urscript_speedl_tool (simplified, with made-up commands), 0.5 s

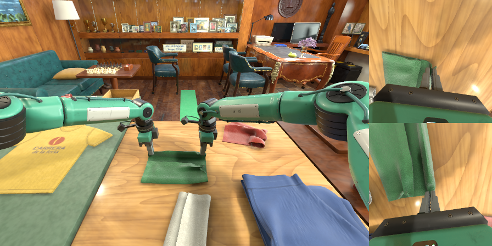R 80 500 561, -6 100 0, 0 0 100, 3. L -147 502 565, 7 100 1, 0 -1 100, 6. Base. Head 0 32. Camera 1325, 0 53 85, 100 0 0

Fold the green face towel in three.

right: speedl(in_tool([0.004, -0.045, -0.029, 0.00, 0.00, 0.00]), a=5)
right: rq_move(252)
left: speedl(in_tool([0.001, -0.042, -0.023, 0.00, 0.00, 0.00]), a=5)
left: rq_move(238)
set_base([0.000, 0.000, 0.000])
set_head([0.00, 0.00])
